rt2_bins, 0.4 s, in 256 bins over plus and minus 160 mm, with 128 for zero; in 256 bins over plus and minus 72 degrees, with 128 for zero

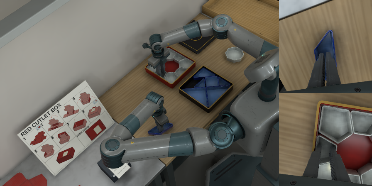R 679 110 919, 0 0 -100, 20 -98 0, 22. L 396 330 906, 0 0 -100, 100 -3 0, 5. Base. Camera -387 722 2419, 55 -23 -80, -56 -81 -15

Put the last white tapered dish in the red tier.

0 128 128 127 128 128 128 205 128 128 127 128 128 128 240 128 128 128
